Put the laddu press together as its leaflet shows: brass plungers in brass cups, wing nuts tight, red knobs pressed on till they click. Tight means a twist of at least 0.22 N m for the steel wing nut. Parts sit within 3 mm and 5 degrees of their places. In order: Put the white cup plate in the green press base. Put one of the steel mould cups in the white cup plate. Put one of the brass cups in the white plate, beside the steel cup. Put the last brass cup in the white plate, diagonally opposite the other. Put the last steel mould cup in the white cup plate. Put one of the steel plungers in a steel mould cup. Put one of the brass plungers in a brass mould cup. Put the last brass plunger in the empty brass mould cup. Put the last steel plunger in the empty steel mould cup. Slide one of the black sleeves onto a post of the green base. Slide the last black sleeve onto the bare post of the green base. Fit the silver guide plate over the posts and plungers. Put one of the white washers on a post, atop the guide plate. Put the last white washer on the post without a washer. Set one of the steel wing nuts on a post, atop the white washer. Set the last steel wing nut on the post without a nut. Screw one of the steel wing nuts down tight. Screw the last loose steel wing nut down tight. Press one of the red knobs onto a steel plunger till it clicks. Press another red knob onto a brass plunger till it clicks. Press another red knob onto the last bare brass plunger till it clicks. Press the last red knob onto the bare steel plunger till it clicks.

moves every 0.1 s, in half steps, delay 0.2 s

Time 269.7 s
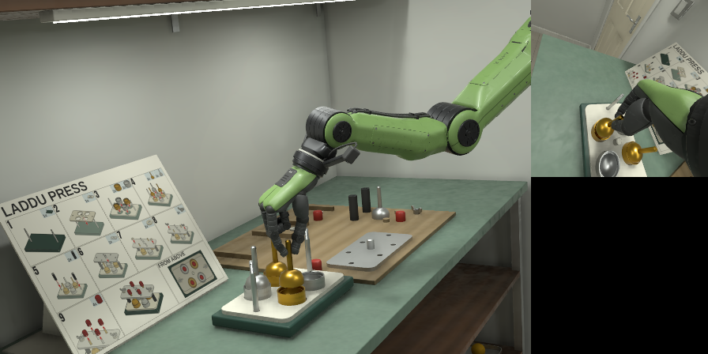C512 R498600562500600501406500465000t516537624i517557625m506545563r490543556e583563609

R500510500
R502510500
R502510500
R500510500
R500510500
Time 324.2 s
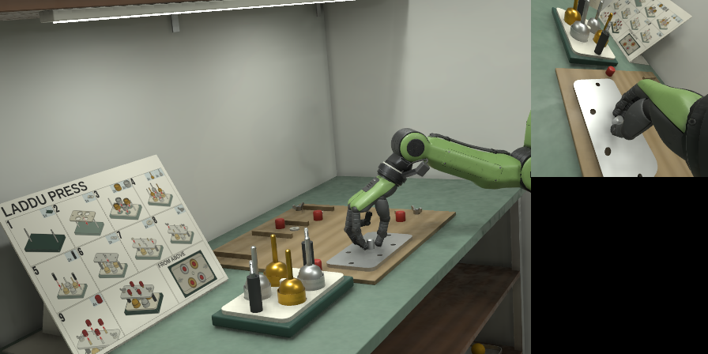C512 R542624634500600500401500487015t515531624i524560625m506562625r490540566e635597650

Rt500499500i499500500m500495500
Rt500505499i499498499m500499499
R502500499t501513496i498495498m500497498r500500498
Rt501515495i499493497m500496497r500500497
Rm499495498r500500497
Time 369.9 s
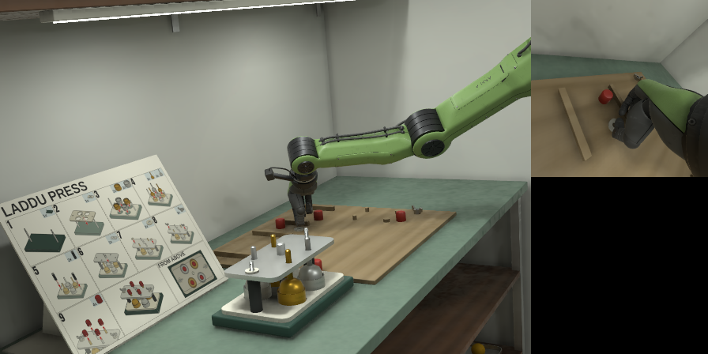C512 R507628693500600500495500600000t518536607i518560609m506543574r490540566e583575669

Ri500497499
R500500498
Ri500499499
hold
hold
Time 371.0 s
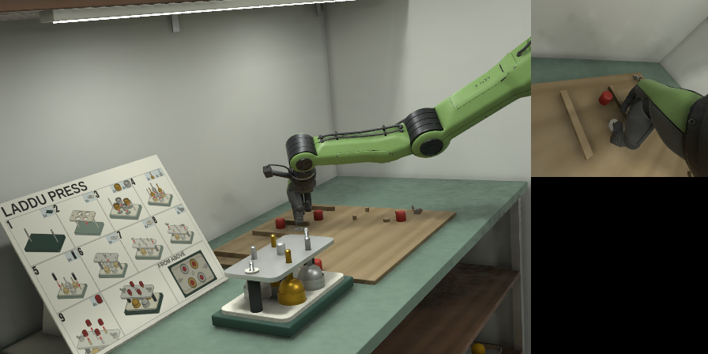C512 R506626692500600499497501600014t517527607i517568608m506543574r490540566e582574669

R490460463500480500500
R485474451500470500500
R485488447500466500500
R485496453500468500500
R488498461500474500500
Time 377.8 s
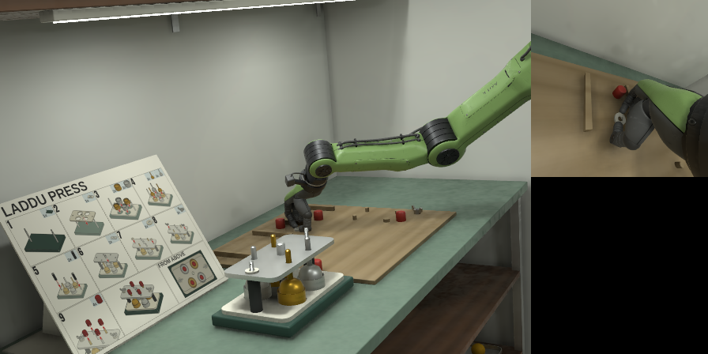C512 R506631690499600502457498590009t517529606i518563608m506543573r490540565e592582675

hold
Ri501495498m500500497r500500497
R500498502
R500492502500502500500m500500497r500501497
R500480502500504500500
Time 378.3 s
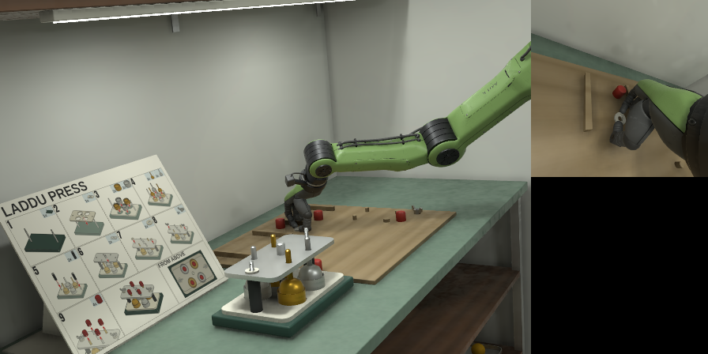C512 R506631690499600502457498590009t518529606i518563608m506543568r490540560e592582675

R500466500500506502500m500500497r500501498
R500452498500508500500t500501499i501496498m500501498r500501499
R501440494500510500500t500500499i501497499m500501500r500501500
R500428488m500501502r500500502
R501418478i500497499m500500503
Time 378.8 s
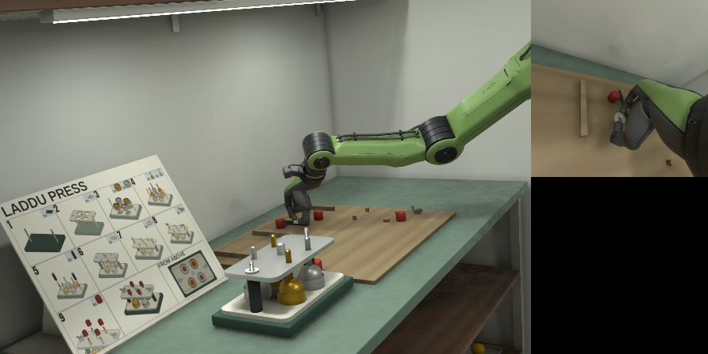C512 R506624690499600502461498592009t518529606i518563608m506544564r490542557e591580676

R500412460500490500500r500500502
R501416437500478500500
R502426415500466498500t500501499
R504444398500456498500t500502499i501496498
R502460391500450500500m500500499r500500499
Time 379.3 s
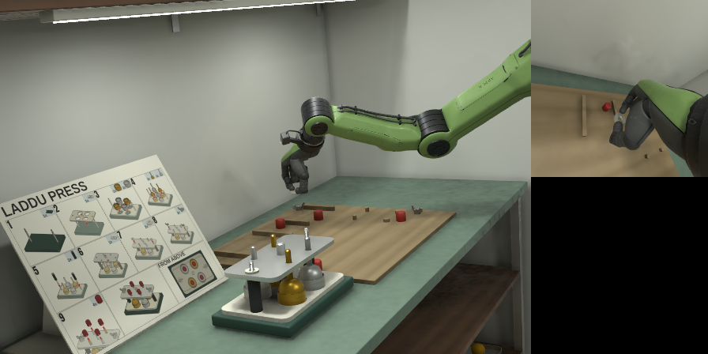C512 R506604682498600502457497590010t518529606i518563608m506544567r490542559e588576675

R500472387500448500500t500503499m500500498r500500498
R499480383500446500500i501495498m500500497r500501497
R499486381500448500500m500501498
R501490379498448500500t500501499i500497499r500501500
R501494379500448498500t500500499m500500502r500499502
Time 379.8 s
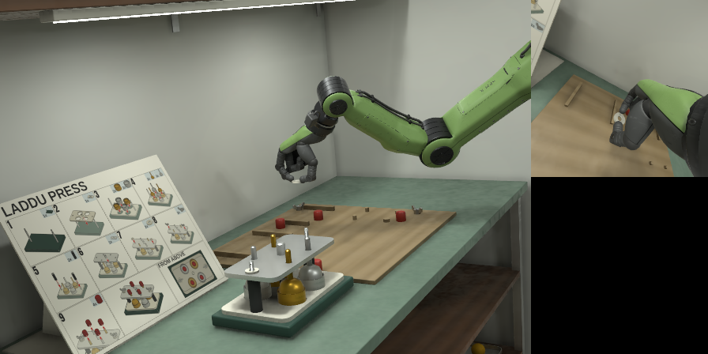C512 R507593654498600502422497563009t518529607i518563608m506544565r490542557e587580665

R501498381500450498500m500499503
R501500381498452500500r500499502
R502502385498456500500i500498499
R501504395498460500500
R501508407500466500500
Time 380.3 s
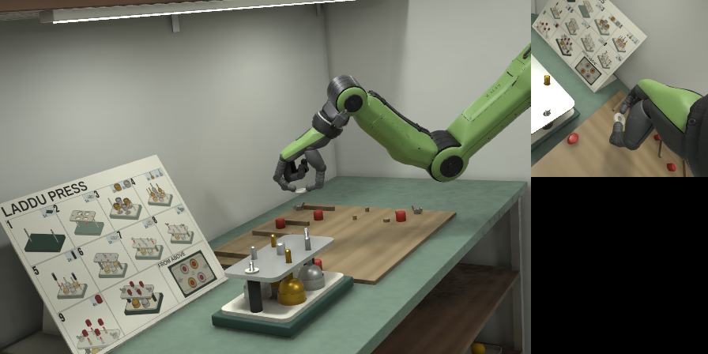C512 R507592623498600501402498522010t518528607i518563608m506544567r490542559e587585647

R501512421500472500500
R501518439498480500500
R501526464498488500500
R501528482500494500500
R501522494
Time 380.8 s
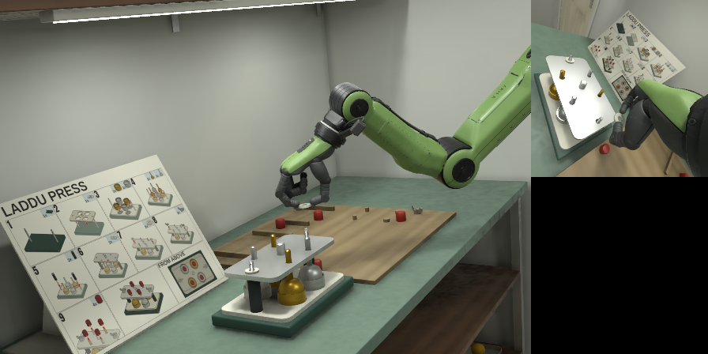C512 R508594601498600500400498493010t518528606i518563608m506544567r490542559e588585633

R502512498
hold
hold
R500500500
hold
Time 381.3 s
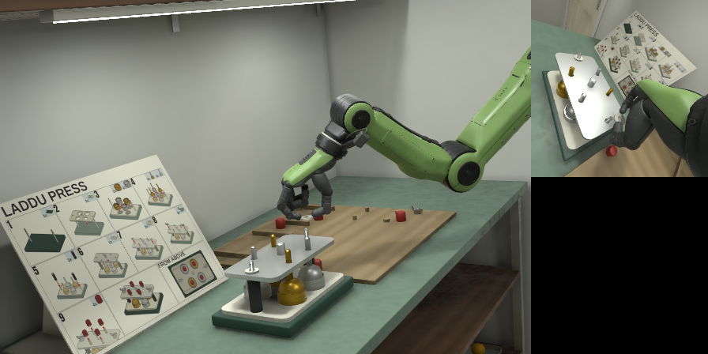C512 R508599598498600500401498490010t518528606i518563608m506544567r490542559e589587632

hold
R500502498500498500500
R499504494500496502500
R499506492502494502500
R497508492502492502500
R497506490503492504500
R499506490503492504500
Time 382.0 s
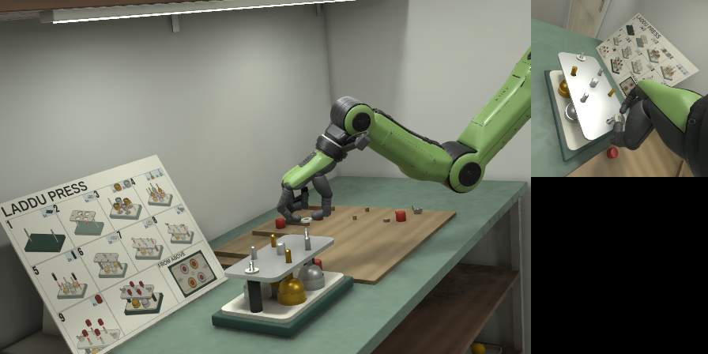C512 R507600598497600501401497487010t518528606i518563608m506544567r490542559e590587632

R499508494
R500510498
R500512498
R500512498500498500500
R500512500
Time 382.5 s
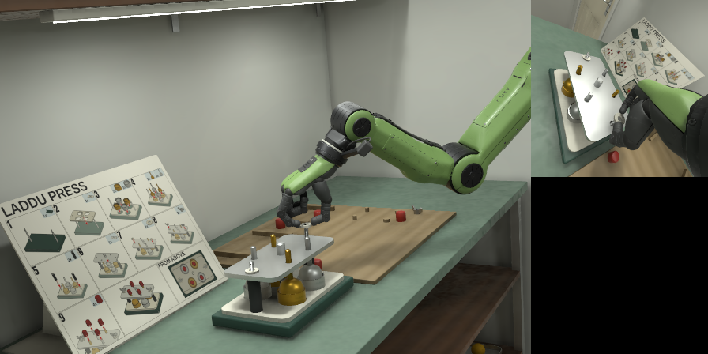C512 R507602596495600502402496482010t518528606i518563608m506544567r490542559e590588631

R500510500
R500510500
R500510500
R500512500
R500510500
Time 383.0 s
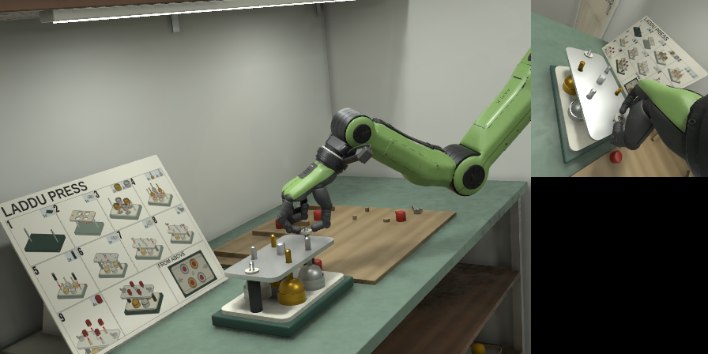C512 R507605596495600502402496482010t518528606i518563608m506544567r490542559e591589631

R500510500
R500512500
R500510500
hold
Rt499501499m500500501r500500501
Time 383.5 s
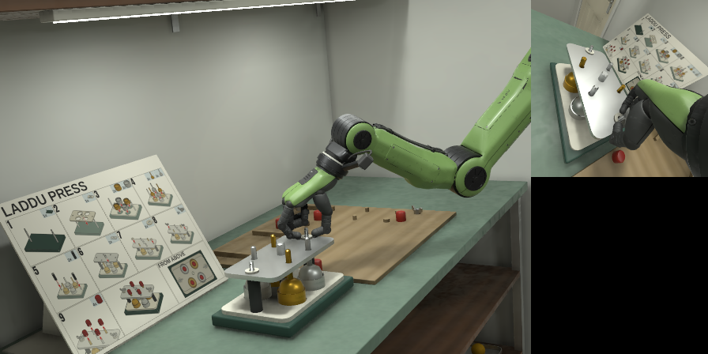C512 R507608596495600502402496482010t518528607i518563608m506544567r490542559e592590632

Rt499502499
Ri500497499m500500499r500500499
Rt500501499i500498499m500500499r500500499
R500502500t500499500i500499500
R500498500t500498500i500501500
R500496500t500496500i500503500m500500501
R500490500t500496500i500505500
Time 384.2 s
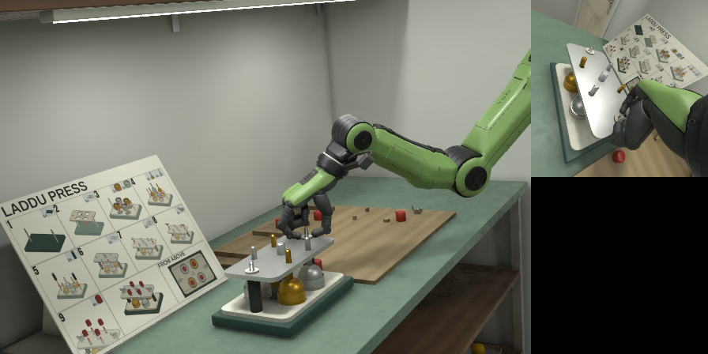C512 R507608596495600502402496482010t518528606i518563607m506544567r490542559e592590632

R500484500i499506500m500500504r500499503
R499478504500502500500i499505500m500500505r500499505
R494470513500508498500t499499500m500500505r500499505
R485470522497514496500
R480482531497518494500m500500502r500500502
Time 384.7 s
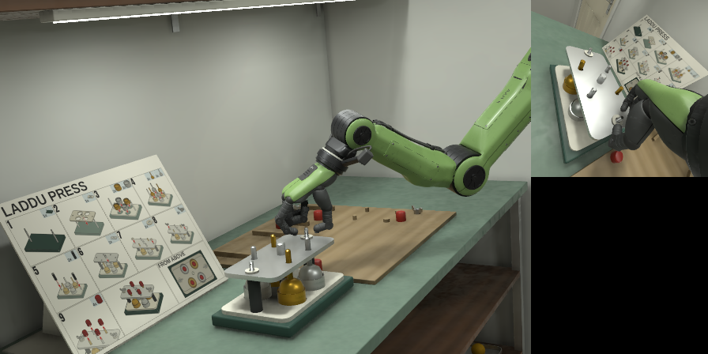C512 R507605596495600502402496482018t518524606i517569608m506544571r490541562e591589632

R482494531497518494500
R487498522497512496500
R494500511500506498500
R499500504
R500498502500502500500
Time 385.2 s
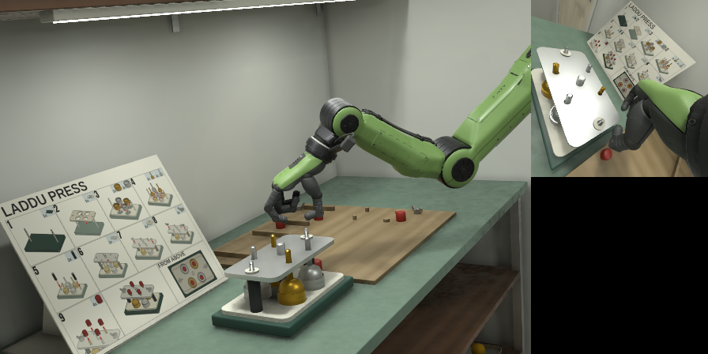C512 R503601602499600500400499495019t517523606i517571608m506544574r490540566e587584634

hold
hold
Rt501500501i500501502
Rt501495509i498508511
Rt502482516i498521516
Rt499471515i499527513
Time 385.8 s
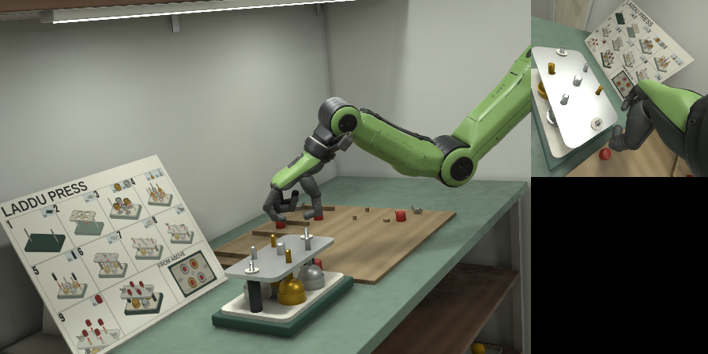C512 R503601603500600500400500497019t517523607i517571608m506544574r490541566e587584634

Rt500473507i501521505
Rt498485500i501512499
Rt498493498
Rt498497499
hold
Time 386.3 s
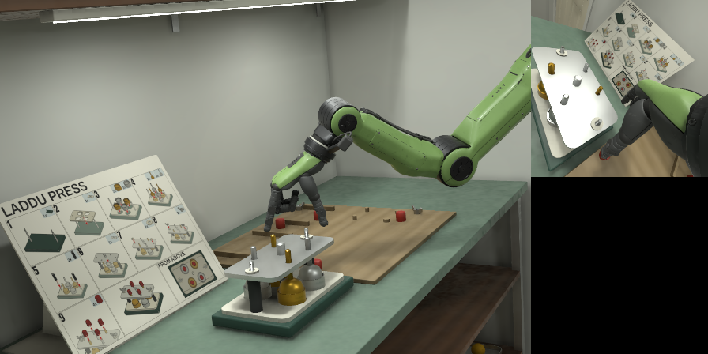C512 R503601603500600500400500497067t517491624i515603625m506544574r490541566e587584634

B500500499
B500500489
B500500472
R500500502 B500500454
R499500504 B500500443
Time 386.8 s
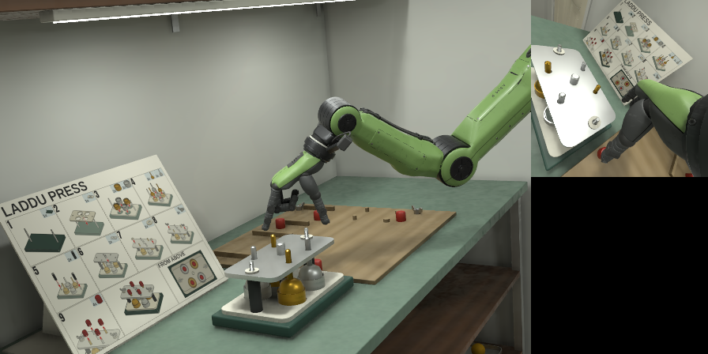C512 R502601607500600500400500499071t515488623i515605624m506544574r490541566e587584635

R501500504 B500500441
B500500447
B500500460
B500500478
R499500496
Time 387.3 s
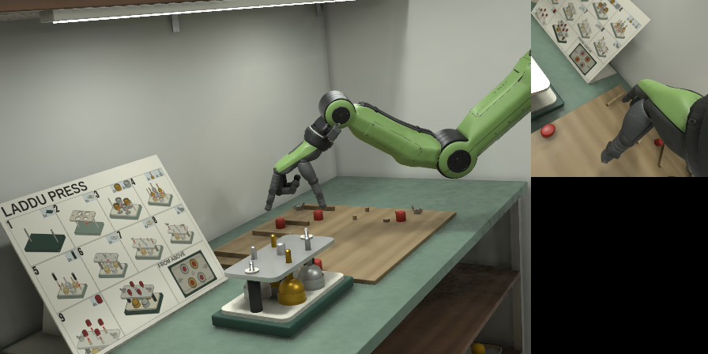C512 R504601643500600500402500518071t515488623i515605624m506544574r490541566e592584654

hold
hold
hold
hold
hold
